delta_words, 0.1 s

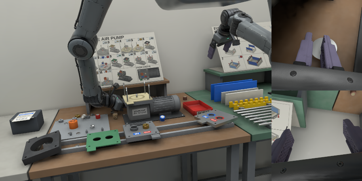R 416 133 1181, -5 79 61, -90 23 -37, 94. L -52 381 1189, 78 37 50, 43 26 -87, 20. Base. Camera 1268, -2 24 97, 100 9 0

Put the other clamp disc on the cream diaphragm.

R right 0 L left 17 down 1 near 6 tipnear 3 ccw 5 tipleft 1 open 1 B500500500
